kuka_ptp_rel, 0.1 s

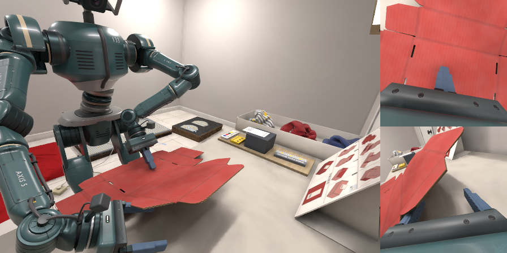R joints 53 19 -56 27 -43 59 -105, 641 -127 855, 35 88 -32, 93 -37 0, 95. L joints 78 10 -127 111 -157 82 -53, 406 30 825, 67 2 -74, 2 -100 -1, 0. Torso joints 440. Base. Camera 889 -302 1223, -63 69 -37, 72 69 7

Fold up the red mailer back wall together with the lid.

R: PTP_REL {A1 -0.15, A2 0.28, A3 -0.04, A4 0.67, A5 -0.03, A6 -0.27, A7 0.24}
L: PTP_REL {A1 0.02, A2 0.02, A3 0.00, A4 -0.05, A5 -0.03, A6 -0.05, A7 -0.02}
